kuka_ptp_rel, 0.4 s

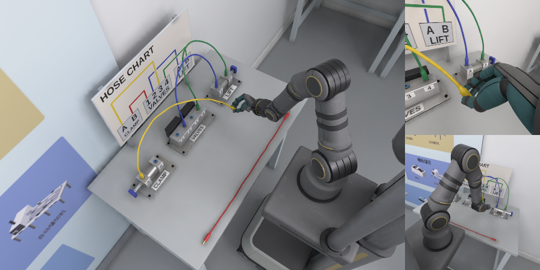R joints 33 24 8 138 -13 -36 58, 471 -128 112, 56 37 -74, 56 -83 0, 8, tips 12 28 104, 21 49 106, 5 49 105. Torso joints 579. Base. Camera 110 510 1152, 33 -38 -86, -82 -56 -7

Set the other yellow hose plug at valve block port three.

PTP_REL {A1 -6.48, A2 6.03, A3 4.82, A4 -3.14, A5 17.43, A6 -12.68, A7 2.80}
GRIP(0.0)
